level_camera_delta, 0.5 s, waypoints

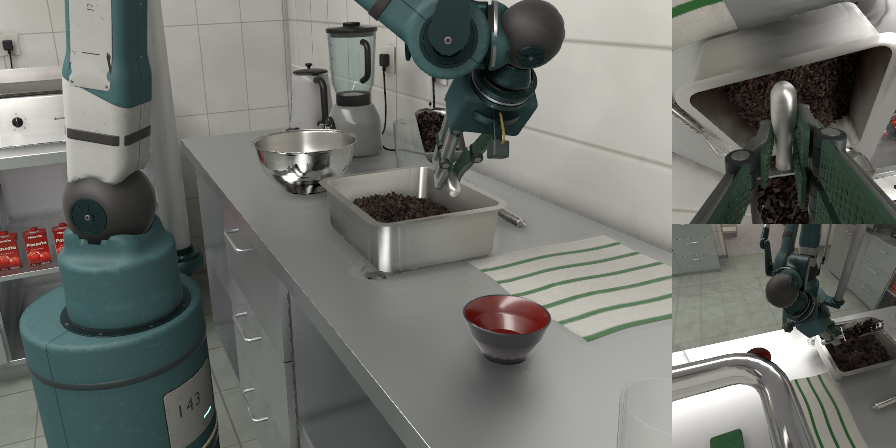R 180 282 1020, -20 74 64, -98 -16 -12, 19. Camera 460, -1 34 94, 100 4 0

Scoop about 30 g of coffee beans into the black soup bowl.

R500500500500500500481
